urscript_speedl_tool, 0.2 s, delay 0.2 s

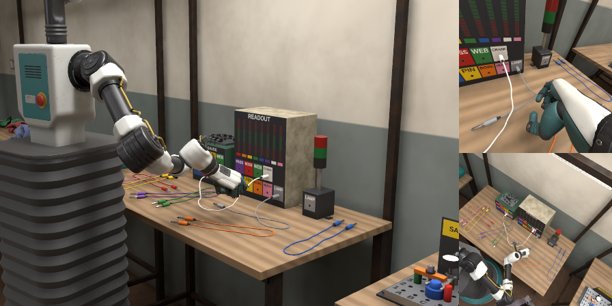R 5 504 1685, 4 89 46, 100 0 -8, 12, tips 18 28 106, 17 66 108, 6 43 74, -10 40 66, -21 39 59. Base. Camera 1435, 0 21 98, 100 0 0

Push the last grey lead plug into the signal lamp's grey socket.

speedl(in_tool([0.091, -0.039, 0.127, 0.24, -0.03, -0.43]), a=5)
rq_move(221)
set_thumb([0.000, 0.000, 0.000])
set_index([0.000, 0.000, 0.000])
set_middle([0.000, 0.000, 0.000])
set_ring([0.000, 0.000, 0.000])
set_little([0.000, 0.000, 0.000])
set_base([0.000, 0.000, 0.00])
